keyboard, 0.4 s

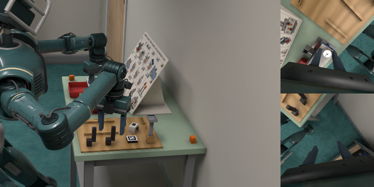R -46 743 1334, 0 100 0, 95 0 -31, 64. L -136 796 1795, 0 100 1, -81 0 -59, 34. Base. Camera 930, 3 41 91, 100 -7 0

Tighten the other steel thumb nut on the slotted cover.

R> x1 L> d1 f1 w2 q30 l1
